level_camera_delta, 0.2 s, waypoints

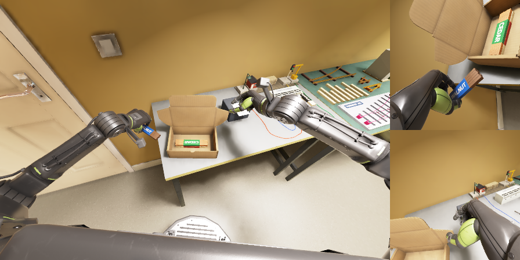R 154 415 442, -67 70 24, 34 0 94, 21, tips 15 22 124, 15 72 126, 7 43 74, -10 40 66, -21 39 59. L -234 524 414, -25 93 25, -56 7 -82, 11, tips 14 -32 124, 15 -73 125, 6 -45 63, -10 -43 57, -22 -41 52. Base. Head 5 52. Camera 618, 0 79 61, 100 0 0

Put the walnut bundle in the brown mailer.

R500500500500500500501t500500500i500500500m500500500r500500500l500500500 L529473474501488502489t501487496i502513497m500500500r500500500l500499499 B500500500
